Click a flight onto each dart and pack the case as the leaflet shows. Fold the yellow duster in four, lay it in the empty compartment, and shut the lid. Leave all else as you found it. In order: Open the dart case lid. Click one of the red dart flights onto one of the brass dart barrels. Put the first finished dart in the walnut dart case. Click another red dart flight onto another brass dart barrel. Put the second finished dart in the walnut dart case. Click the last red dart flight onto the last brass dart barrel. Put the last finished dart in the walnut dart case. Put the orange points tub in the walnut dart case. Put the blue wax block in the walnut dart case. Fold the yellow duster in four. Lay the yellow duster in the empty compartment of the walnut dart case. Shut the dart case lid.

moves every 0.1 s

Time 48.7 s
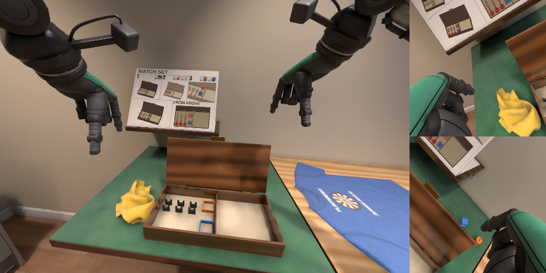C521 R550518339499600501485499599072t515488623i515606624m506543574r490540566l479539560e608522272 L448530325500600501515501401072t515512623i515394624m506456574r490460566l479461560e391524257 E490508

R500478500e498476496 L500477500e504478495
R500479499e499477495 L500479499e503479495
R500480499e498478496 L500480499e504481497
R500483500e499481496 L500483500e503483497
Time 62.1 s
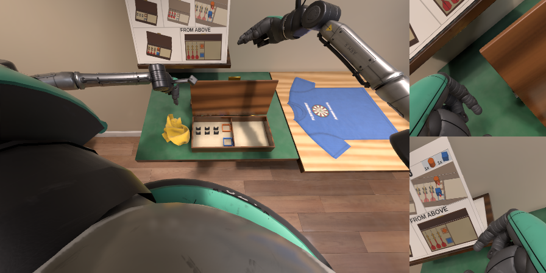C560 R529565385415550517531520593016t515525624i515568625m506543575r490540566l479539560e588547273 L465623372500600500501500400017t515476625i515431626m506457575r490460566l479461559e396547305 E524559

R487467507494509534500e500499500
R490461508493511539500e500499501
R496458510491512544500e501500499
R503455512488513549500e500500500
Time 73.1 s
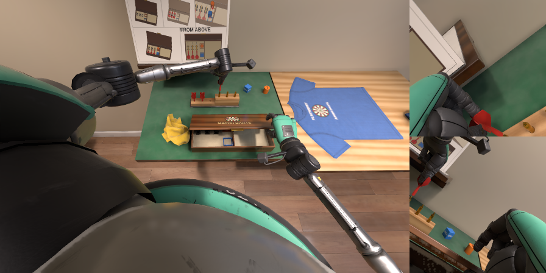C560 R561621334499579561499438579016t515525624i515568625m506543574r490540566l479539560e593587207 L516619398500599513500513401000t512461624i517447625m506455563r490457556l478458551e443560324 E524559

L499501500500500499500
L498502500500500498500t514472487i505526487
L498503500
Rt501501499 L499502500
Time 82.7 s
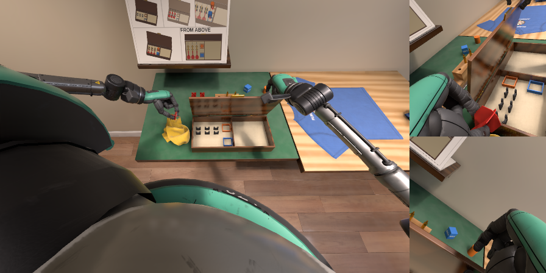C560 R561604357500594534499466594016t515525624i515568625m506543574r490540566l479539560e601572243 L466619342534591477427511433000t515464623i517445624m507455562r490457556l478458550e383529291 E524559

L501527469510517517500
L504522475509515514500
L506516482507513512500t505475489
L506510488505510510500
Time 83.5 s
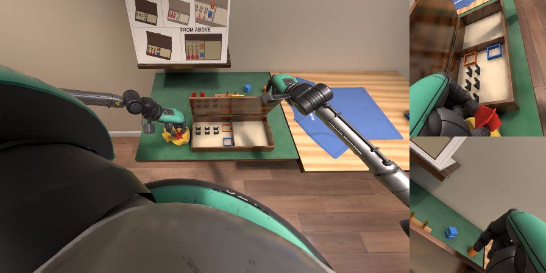C560 R560604357500594534499466594016t515525624i515568625m506543574r490540566l479539560e601572243 L470631330499599489408495460000t516464623i517445624m507455562r490457556l478458550e385536293 E524559

L508506495505507508500e499543481
L506506497506506509500e501544480
L505505499506506509500e505536487
L509503499505507508500
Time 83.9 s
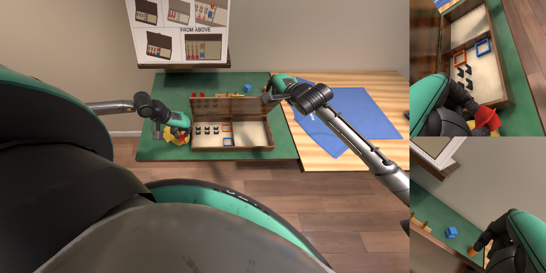C560 R561604357500594534499466594016t515525624i515568625m506543574r490540566l479539560e601572243 L473633329486599497406486469000t516464623i517445624m507455562r490457556l478458550e386552287 E524559

L514506497506510510500
L523508496509514514500
L530509495511518517500
L531509496511518519500
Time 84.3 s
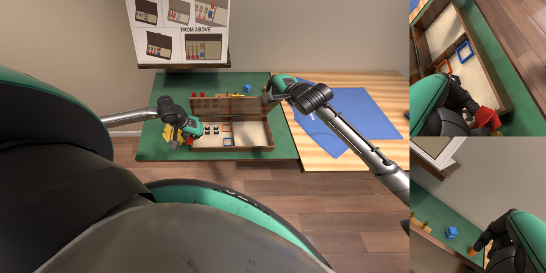C560 R561604357500594534499466594016t515525624i515568625m506543574r490540566l479539560e601572243 L482637327467593514406468487000t516464623i517445624m507455562r490457556l478458550e396569288 E524559

L527508497510516517500
L521506497508513513500
L514504498506509509500
Rt500501500
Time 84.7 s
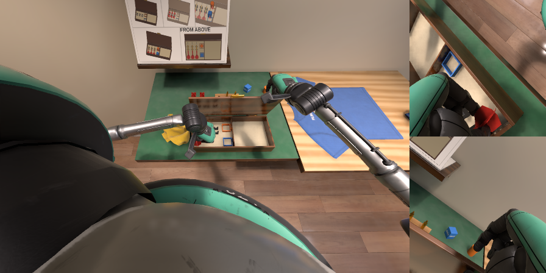C560 R560604357500594534499466594016t515525624i515568625m506543574r490540566l479539560e601572243 L489639327455584530412453498000t516464623i517445624m507455562r490457556l478458550e410580292 E524559

L501500499
hold
hold
hold
L501507505500499500500
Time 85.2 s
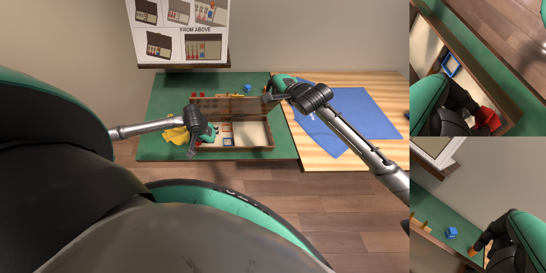C560 R560604357500594534499466594016t515525624i515568625m506543574r490540566l479539560e601572243 L489639327455584530412453498000t516464623i517445624m507455562r490457556l478458550e410581292 E524559

L502515510500497500500
Rt500501500 L501519510
L501519507500499500500
L501517503
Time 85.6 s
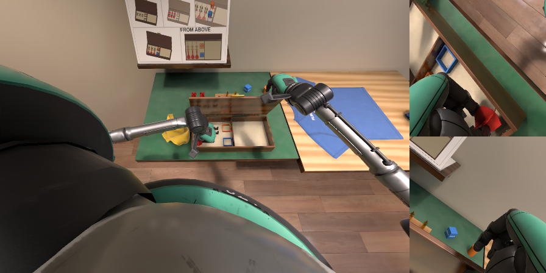C560 R560604357500594534499466594016t515525624i515568625m506543574r490540566l479539560e601572243 L490646331453584529412452496000t516464623i517445624m507455562r490457556l478458550e413583291 E524559

L501514500
L499508499
Rt500501500
L500500500
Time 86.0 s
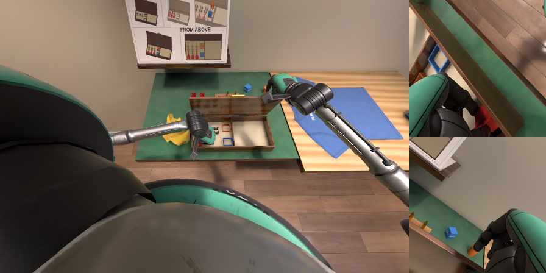C560 R560604357500594534499466594016t515525625i515568625m506543574r490540566l479539560e601572243 L490650331454584529412453496000t516464623i517445624m507455562r490457556l478458550e414584291 E524559

hold
Lt503481493i503517493
L500500501t501493498i501506498
Lt499500500i498500500
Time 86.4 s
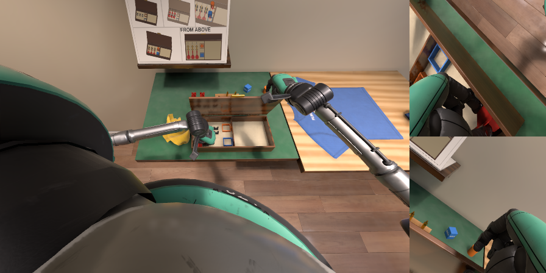C560 R561604357500594534499466594016t515525625i515568625m506543574r490540566l479539560e601572243 L490650331453584529412453496000t519465623i522445625m507455562r490457556l478458550e414584291 E524559

L501501500t497501500i495499500
L501501501t499501500i499499500
Lt500502499i499498499
L500500502t499505500i498493500m500501502r500501501l500501501
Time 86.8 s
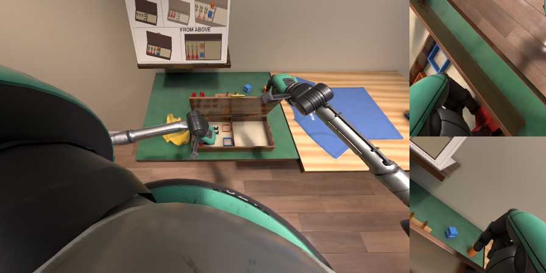C560 R560604357500594534499466594016t515525625i515568625m506543574r490540566l479539560e601572243 L490651331453584529412453496003t517467624i518443625m507455562r490457556l478458550e414584291 E524559

L501500505t499510500i498489500m500501506r500501502l501503503
L502499508t499508501m500501504r500502506l500501504
Rt500501499 L504494509t499504501m500500507r500501504l500501503
L505489508m499500506l501501505
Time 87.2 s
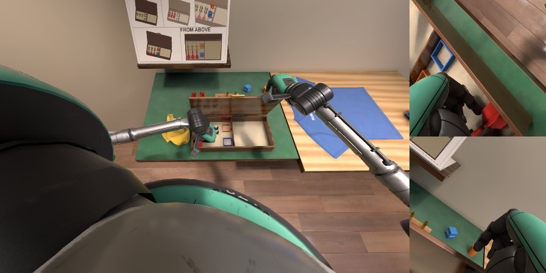C560 R560604357500594534499466594016t515525624i515568625m506543574r490540566l479539560e601572243 L491650334454584529412453496017t516476624i516432625m507456568r490459561l478460554e416584292 E524559

L508481504m499500506r500502503l501501504e505497509
L507475502500501499500m500500502r500502503l501500504
L490473501498508496500m500500502r500501503l500500502
L471474501496514491500
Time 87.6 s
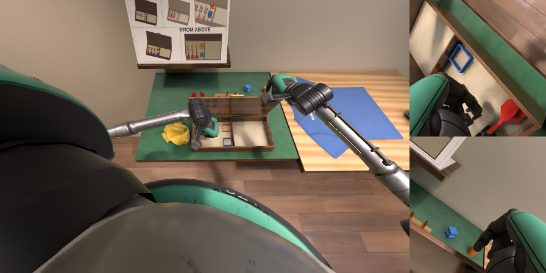C560 R560604357500594534499466594015t515526624i515568625m506543574r490540566l479539560e601572243 L492640336457585530411455500017t515476624i516431625m506456573r490461564l479461559e413581295 E524559

L462478502495514489500r500499502
Rt500500501 L460482503494510489500
L461485505494505490500
L463486506494500490500
